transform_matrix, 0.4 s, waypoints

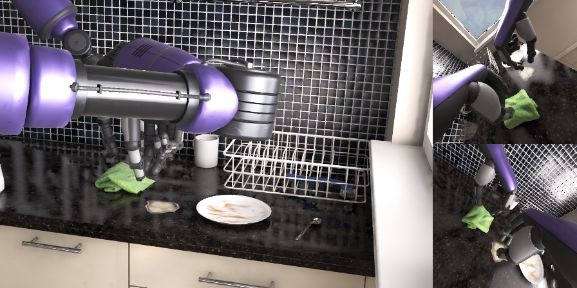R 634 197 112, 0 1 -100, 84 54 1, 24, tips 26 57 218, 41 107 219, 11 107 219, -17 71 116, -37 68 104. L 660 387 110, 2 -2 -100, -71 71 -3, 45, tips 27 -46 217, 41 -118 219, 11 -117 219, -17 -70 116, -37 -68 104. Camera -12 -1170 614, 52 81 -27, 85 -53 4
right matrix: -0.545 0.839 0.004 0.634 0.839 0.544 0.010 0.197 0.006 0.009 -1.000 0.112; gripper: 0.024; thumb: 0.026 0.057 0.218; index: 0.041 0.107 0.219; middle: 0.011 0.107 0.219; ring: -0.017 0.071 0.116; little: -0.037 0.068 0.104
left matrix: -0.708 -0.706 0.016 0.660 -0.706 0.708 -0.023 0.387 0.005 -0.027 -1.000 0.110; gripper: 0.045; thumb: 0.027 -0.046 0.217; index: 0.041 -0.118 0.219; middle: 0.011 -0.117 0.219; ring: -0.017 -0.070 0.116; little: -0.037 -0.068 0.104

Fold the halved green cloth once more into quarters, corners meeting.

right little: -0.036 0.068 0.105
left matrix: -0.735 -0.671 -0.094 0.672 -0.678 0.729 0.091 0.368 0.008 0.130 -0.991 0.080; gripper: 0.036; thumb: 0.027 -0.056 0.215; index: 0.040 -0.113 0.218; middle: 0.011 -0.113 0.218; ring: -0.017 -0.071 0.112; little: -0.037 -0.069 0.101
